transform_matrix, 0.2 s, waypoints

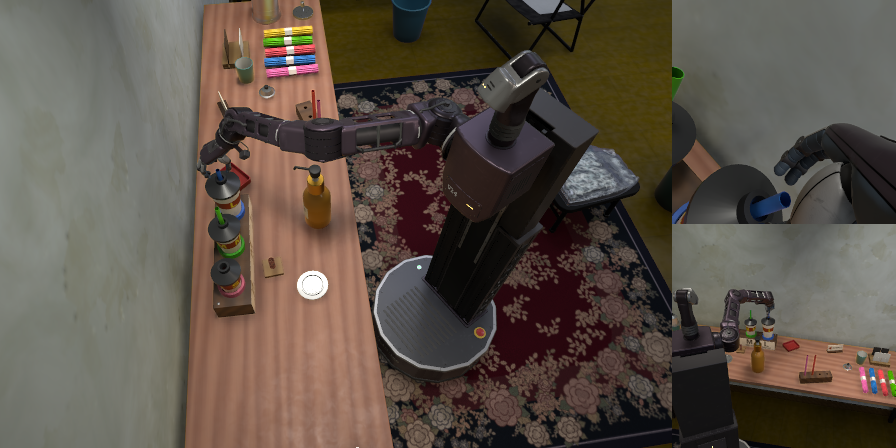R 552 -512 1085, -3 -3 -100, 93 -38 -1, 41, tips 13 12 104, 20 66 105, 6 66 105, -8 34 55, -18 33 49. Base. Camera 773 363 2160, -31 -42 -85, -80 59 -1
matrix: 0.375 0.927 -0.025 0.552 0.926 -0.375 -0.031 -0.512 -0.038 -0.012 -0.999 1.085; gripper: 0.041; thumb: 0.013 0.012 0.104; index: 0.020 0.066 0.105; middle: 0.006 0.066 0.105; ring: -0.008 0.034 0.055; little: -0.018 0.033 0.049
base: 0.000 0.000 0.000

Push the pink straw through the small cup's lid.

matrix: 0.371 0.928 -0.026 0.543 0.928 -0.371 -0.031 -0.514 -0.038 -0.012 -0.999 1.111; ring: -0.008 0.033 0.056
